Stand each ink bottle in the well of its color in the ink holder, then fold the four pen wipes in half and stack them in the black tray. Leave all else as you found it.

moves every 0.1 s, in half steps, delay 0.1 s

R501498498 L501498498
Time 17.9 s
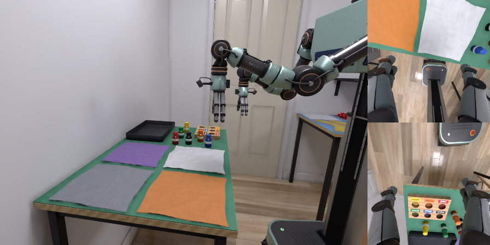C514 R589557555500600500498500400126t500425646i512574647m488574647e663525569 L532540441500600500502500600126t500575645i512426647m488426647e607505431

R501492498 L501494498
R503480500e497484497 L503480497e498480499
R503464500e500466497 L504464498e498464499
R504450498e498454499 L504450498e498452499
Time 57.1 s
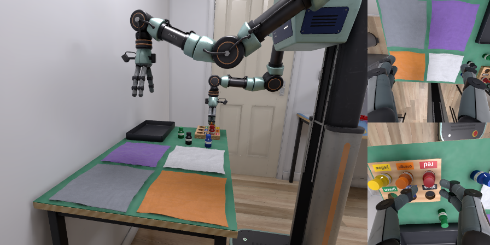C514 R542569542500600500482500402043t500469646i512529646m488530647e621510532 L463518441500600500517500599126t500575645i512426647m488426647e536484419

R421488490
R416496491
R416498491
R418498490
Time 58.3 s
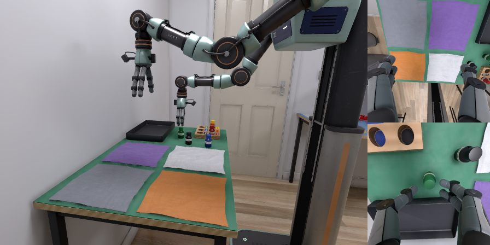C514 R497574537501600500482500402044t500469646i512529646m488530647e574504520 L463519440500600500517500599126t500575645i512426647m488426647e536484419

R503524500502500501500
R501512498
hold
hold
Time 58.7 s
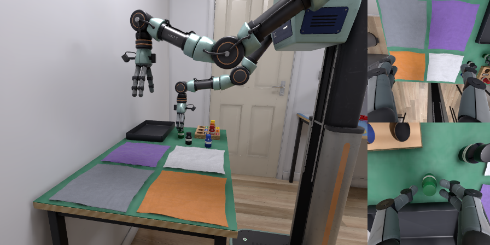C514 R497580538500600500482500402044t500469646i512529646m488530647e573503520 L463518441500600500517500599126t500575645i512426647m488426647e536484419

hold
Rt500504500i500497501m500496500
Rt500512500i500489501m500488500
Rt500512500i500489500m500488500
Rt500511500i500488500m500489500
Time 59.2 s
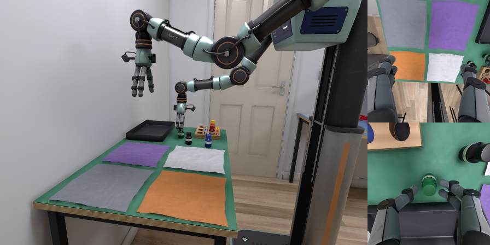C514 R497581537500600500482500402040t500471646i512528647m488528647e573503520 L463518441500600500517500599126t500575645i512426647m488426647e536484419

Rt500504499i500496499m500497499
Rt500508497i500494498m500495498
Rt500512495i500492497m500491497
Rt500512495i500492497m500490497
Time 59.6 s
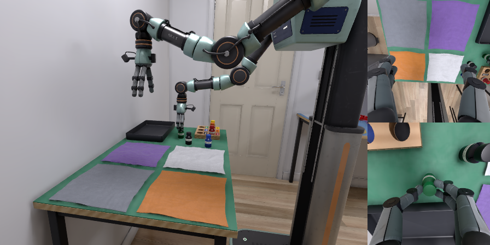C514 R497581538500600500482500402020t500481645i512518647m488519646e573503520 L463518441500600500517500599126t500575645i512426647m488426647e536484419

Rt500512496i500491497m500489497
hold
Ri500491497
hold
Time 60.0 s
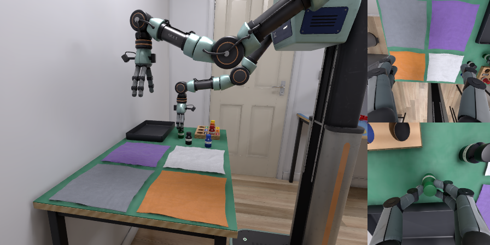C514 R497581538500600500482500402018t500482645i512517646m488518646e573503520 L463518441500600500517500599126t500575645i512426647m488426647e536484419

hold
R503490500
R503482500
R503470500
